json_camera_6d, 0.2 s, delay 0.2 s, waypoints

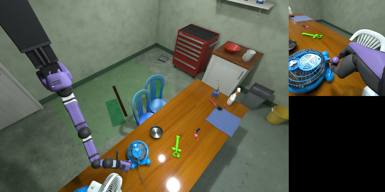R -127 576 1184, 19 24 95, 90 34 -27, 1, tips 16 31 121, 16 63 122, 7 32 70, -8 28 64, -17 31 56. Base. Camera 2238, 0 -65 -76
{"arm": {"position": [-0.127, 0.576, 1.184], "rotation": [0.387, -0.910, 0.149, 0.902, 0.340, -0.267], "gripper": 0.001, "thumb": [0.016, 0.031, 0.121], "index": [0.016, 0.063, 0.122], "middle": [0.007, 0.032, 0.070], "ring": [-0.008, 0.028, 0.064], "little": [-0.017, 0.031, 0.056]}, "base": [0.000, 0.000, 0.000]}

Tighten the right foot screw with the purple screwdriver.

{"arm": {"position": [-0.130, 0.578, 1.194], "rotation": [0.391, -0.908, 0.148, 0.902, 0.346, -0.259], "gripper": 0.000, "thumb": [0.021, 0.068, 0.101], "index": [0.024, 0.023, 0.103], "middle": [0.007, 0.032, 0.070], "ring": [-0.008, 0.029, 0.063], "little": [-0.016, 0.031, 0.057]}, "base": [0.000, 0.001, 0.000]}
